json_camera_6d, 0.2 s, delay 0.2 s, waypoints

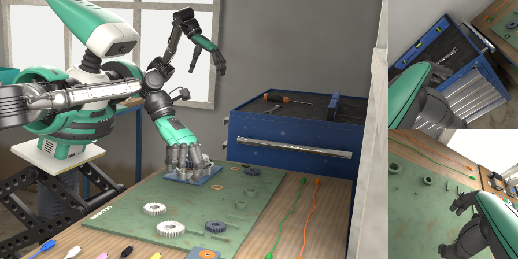R -29 103 1036, -6 97 24, 73 20 -65, 65, tips 15 7 124, 24 86 125, 7 86 125, -10 40 66, -22 39 60. L 42 -214 1601, -5 97 23, -92 -13 37, 96, tips 15 12 123, 21 -106 124, 4 -106 125, -13 -107 122, -28 -104 102. Base. Camera 422, 5 -97 -23
{"right": {"position": [-0.029, 0.103, 1.036], "rotation": [0.683, -0.137, 0.718, 0.728, 0.203, -0.654], "gripper": 0.065, "thumb": [0.015, 0.007, 0.124], "index": [0.024, 0.086, 0.125], "middle": [0.007, 0.086, 0.125], "ring": [-0.010, 0.040, 0.066], "little": [-0.022, 0.039, 0.060]}, "left": {"position": [0.042, -0.214, 1.601], "rotation": [-0.390, 0.192, -0.900, -0.919, -0.132, 0.370], "gripper": 0.096, "thumb": [0.015, 0.012, 0.123], "index": [0.021, -0.106, 0.124], "middle": [0.004, -0.106, 0.125], "ring": [-0.013, -0.107, 0.122], "little": [-0.028, -0.104, 0.102]}, "base": [0.000, 0.000, 0.000]}

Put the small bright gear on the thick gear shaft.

{"right": {"position": [-0.040, 0.146, 0.944], "rotation": [0.726, -0.125, 0.676, 0.685, 0.212, -0.697], "gripper": 0.065, "thumb": [0.015, 0.007, 0.124], "index": [0.024, 0.087, 0.125], "middle": [0.007, 0.086, 0.125], "ring": [-0.010, 0.040, 0.066], "little": [-0.021, 0.039, 0.060]}, "left": {"position": [0.042, -0.214, 1.601], "rotation": [-0.390, 0.193, -0.900, -0.919, -0.132, 0.370], "gripper": 0.096, "thumb": [0.015, 0.012, 0.123], "index": [0.021, -0.106, 0.124], "middle": [0.004, -0.106, 0.125], "ring": [-0.013, -0.107, 0.122], "little": [-0.028, -0.104, 0.102]}, "base": [0.000, 0.000, 0.000]}
